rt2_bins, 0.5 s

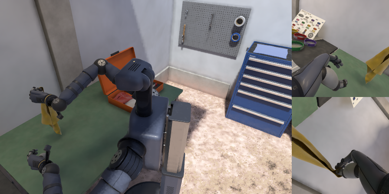R 684 -104 1195, 56 -83 3, 83 56 0, 0, tips 14 40 126, 25 49 125, 7 51 126, -10 43 56, -22 42 51. L 589 117 951, 34 -81 -47, -94 -34 -9, 45, tips 15 -17 124, 24 -77 125, 7 -77 126, -10 -40 66, -22 -39 60. Base. Camera -98 662 1803, 17 -80 -58, -98 -21 1

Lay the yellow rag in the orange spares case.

0 128 128 128 128 128 128 255 128 128 128 128 128 128 128 128 128 128 128 128 128 128 128 129 116 128 127 121 141 167 128 123 128 128 133 128 128 133 128 128 128 128 128 128 128 128 128 128
